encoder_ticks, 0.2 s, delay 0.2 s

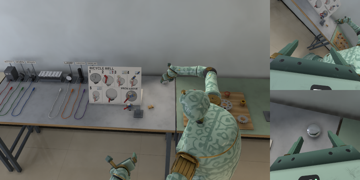R joints 98 78 -105 80 -130 62 38, 531 -633 49, 39 -34 -86, -65 -76 0, 85. L joints 21 63 37 125 -100 117 -28, 361 323 311, 37 -72 -59, -64 -66 40, 110. Torso joints 288. Base. Camera -73 882 1433, 38 -63 -67, -88 -48 -5
3162,2933,853,2955,569,2750,2477,85,2282,2769,2472,3467,910,3382,1727,110,288,0,0,2048

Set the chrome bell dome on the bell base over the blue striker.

3183,2920,821,2936,587,2734,2476,85,2282,2769,2471,3467,909,3382,1726,110,288,0,0,2048
